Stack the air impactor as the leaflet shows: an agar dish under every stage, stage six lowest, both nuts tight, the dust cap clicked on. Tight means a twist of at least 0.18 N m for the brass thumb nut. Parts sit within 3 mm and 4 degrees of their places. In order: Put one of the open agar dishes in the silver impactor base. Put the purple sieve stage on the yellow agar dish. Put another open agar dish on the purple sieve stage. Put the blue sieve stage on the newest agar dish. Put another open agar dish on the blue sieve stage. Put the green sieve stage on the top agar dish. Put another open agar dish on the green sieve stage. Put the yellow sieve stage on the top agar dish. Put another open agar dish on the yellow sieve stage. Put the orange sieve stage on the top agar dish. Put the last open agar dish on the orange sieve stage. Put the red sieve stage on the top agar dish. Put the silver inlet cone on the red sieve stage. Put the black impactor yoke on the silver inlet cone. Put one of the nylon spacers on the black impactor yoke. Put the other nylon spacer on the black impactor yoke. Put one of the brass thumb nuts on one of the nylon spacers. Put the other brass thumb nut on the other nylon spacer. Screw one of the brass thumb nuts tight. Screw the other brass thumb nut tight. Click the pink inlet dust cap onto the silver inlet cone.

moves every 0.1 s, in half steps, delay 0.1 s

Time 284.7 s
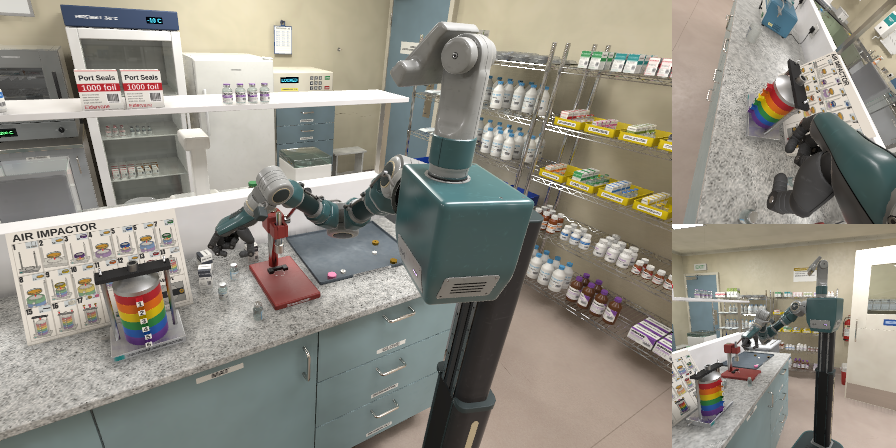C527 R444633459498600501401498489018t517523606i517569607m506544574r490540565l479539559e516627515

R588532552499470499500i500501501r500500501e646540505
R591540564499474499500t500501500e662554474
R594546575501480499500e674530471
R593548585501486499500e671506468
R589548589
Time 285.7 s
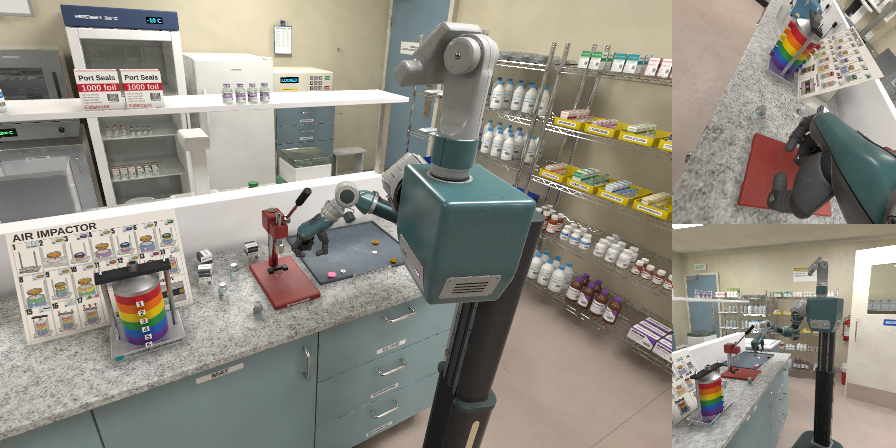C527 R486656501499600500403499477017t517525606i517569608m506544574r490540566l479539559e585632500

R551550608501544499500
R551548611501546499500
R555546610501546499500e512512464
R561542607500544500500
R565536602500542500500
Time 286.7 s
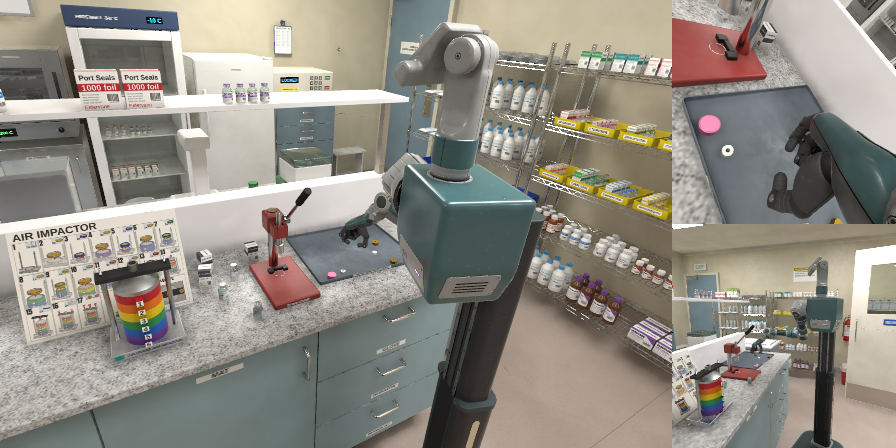C527 R522676558500600499412500547017t517525606i517569608m506544574r490540566l479539559e597632485

R579526579501524499500
R569534567501520499500
R554540550501514499500
R534544533503510500500
R519538518503506500500
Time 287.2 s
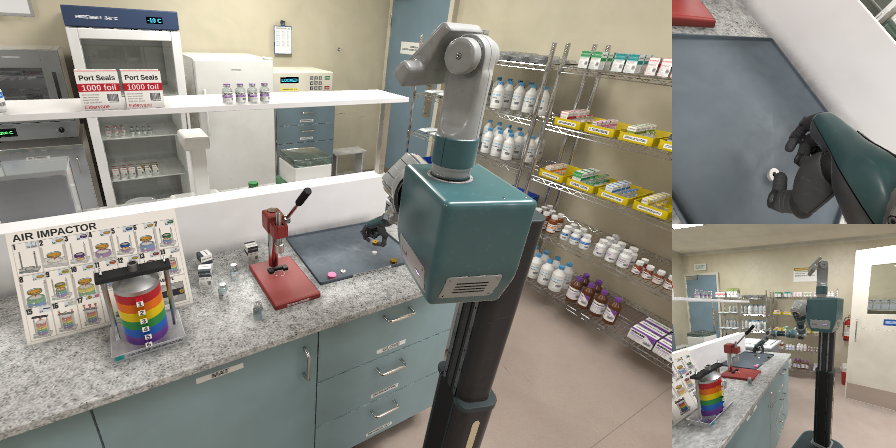C527 R541685577500600499421500562017t517525606i517569608m506544574r490540566l479539559e596630489

R507530507
R501516501
R499506496
hold
hold
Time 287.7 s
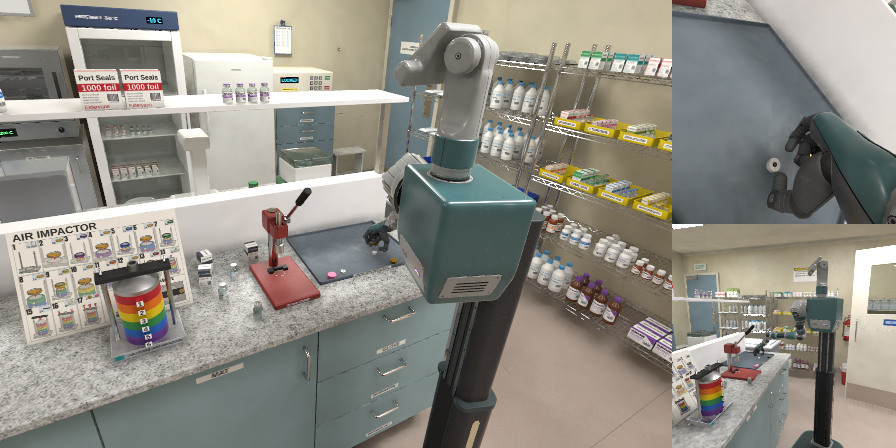C527 R543691579500600500423500563017t517525606i517569608m506544574r490540566l479539559e594632489

hold
R499500499
hold
R497502497
R497506497
R499508496
R496508496
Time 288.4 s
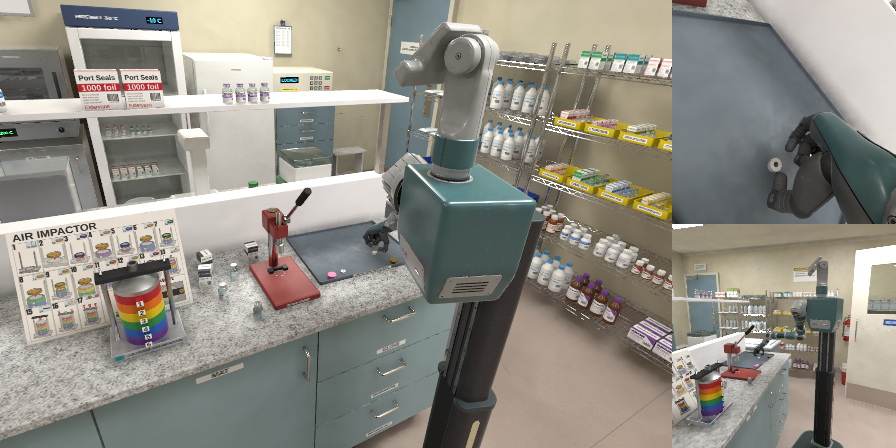C527 R542692579500600500423500563017t517525606i517569608m506544574r490540566l479539559e593632489

R496508496
R499508496
R500508497
R500510497
R497508497
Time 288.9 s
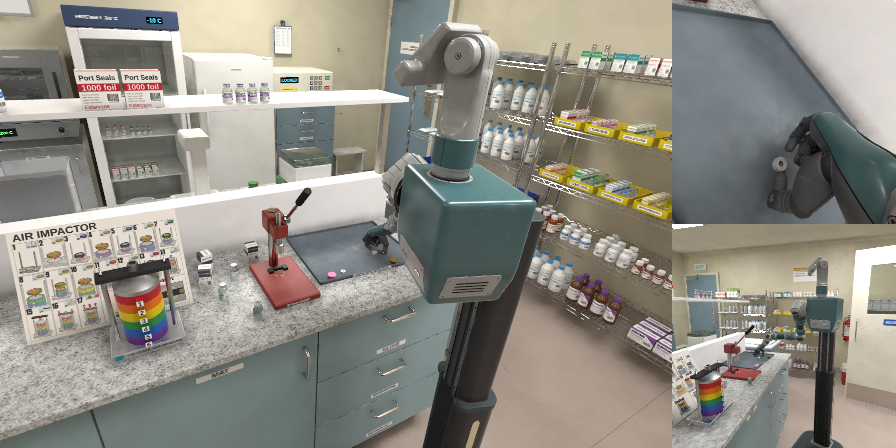C527 R542694578500600500423500563017t517525606i517569608m506544574r490540566l479539559e593633489

R497506497
R497506497
R500506497
R500506497
R499506499
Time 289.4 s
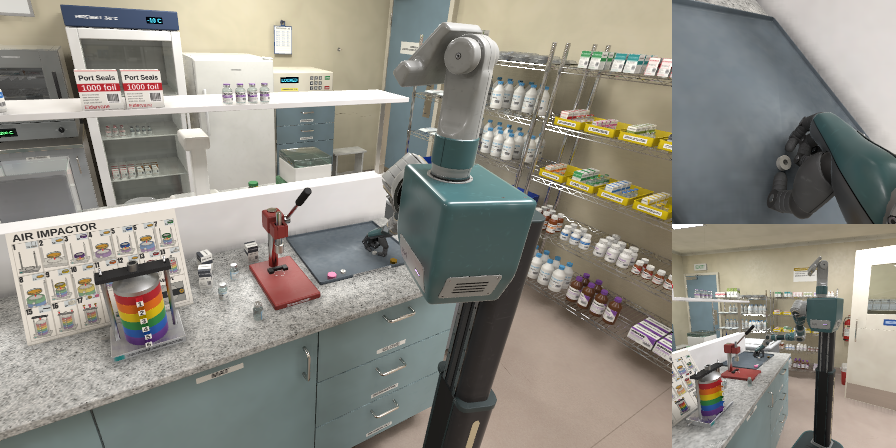C527 R542697578500600500423500563017t517525606i517569608m506544574r490540566l479539559e592634489

R497498497
hold
hold
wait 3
Rt500503500i500497500
Rt501505500i501495500
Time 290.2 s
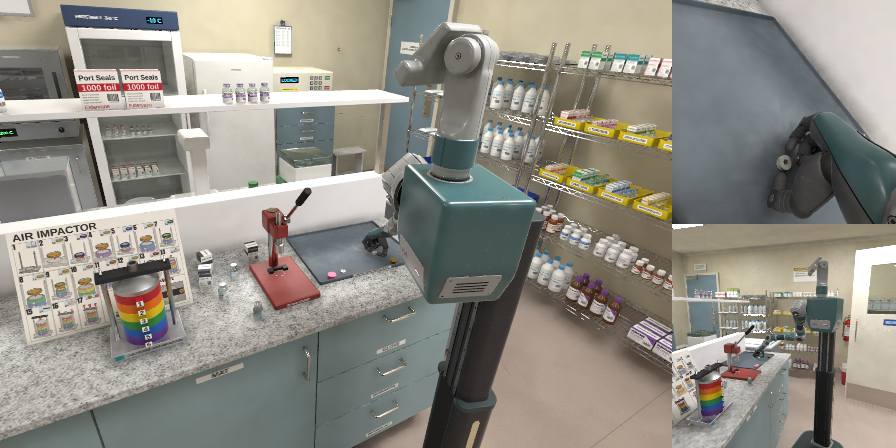C527 R542697578500600500423500563016t517525606i517569608m506544574r490540566l479539559e592634489

Ri501495500
Ri500495500
Ri500495500
Rt500501500i500495500
Rt500502500i501495500
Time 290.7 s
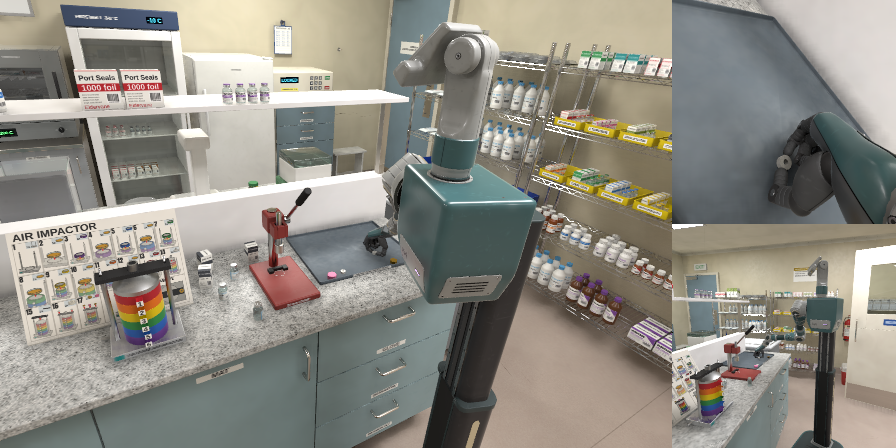C527 R542697578500600500423500563008t518530606i518562608m506544574r490540566l479539559e592634489

Rt500503500i501495500
Rt500500499i500499499
Rt500501499i500499499m500500499r500500498l500500499
Rm500500498r500500497l500500498
R500496497t500502500i500497499m500500497
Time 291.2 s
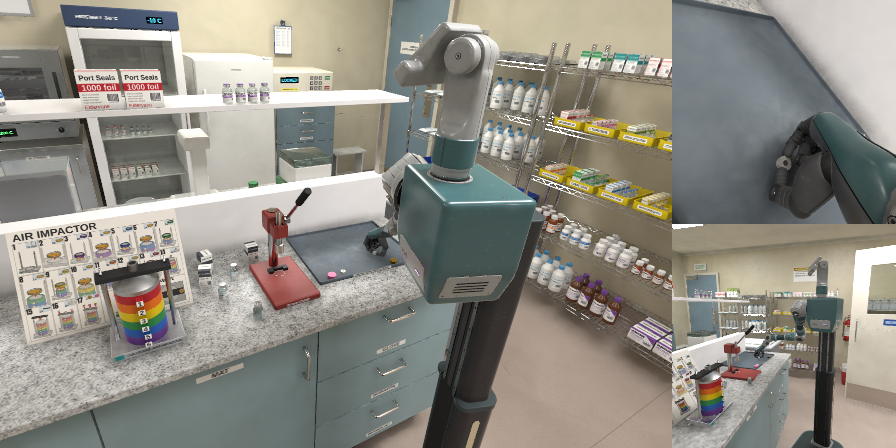C527 R542697578500600500423500563006t518531606i518559608m506544573r490540565l479539559e592634489

R500492497r500501498l501500498
R499486499
R497482497
R497476497
R500476497
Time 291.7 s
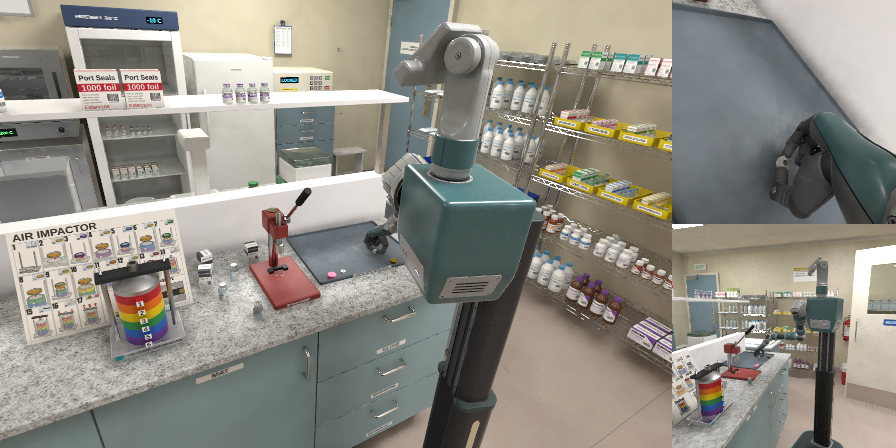C527 R542693578500600500423500563005t518531607i518559608m506544571r490541563l479539557e593633489

R500484497
hold
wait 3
R497498497
R494498497
hold
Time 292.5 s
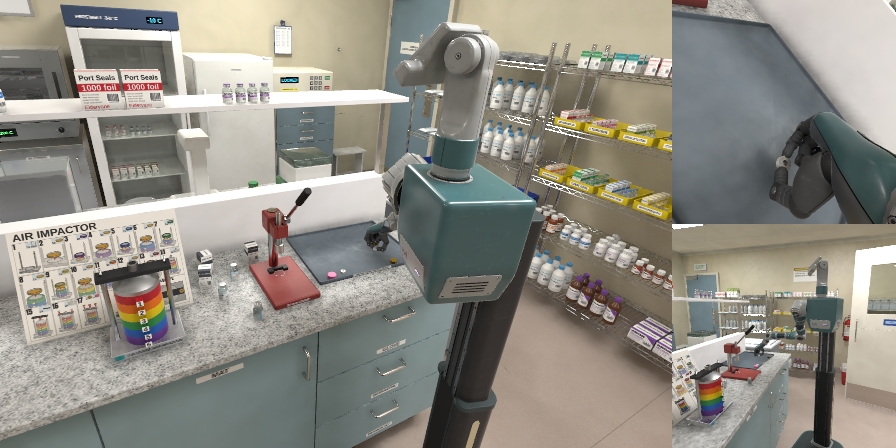C527 R542691578500600500423500563005t518531607i518559608m506544571r490541563l479539557e594632489

R496500499
hold
hold
hold
B507502500
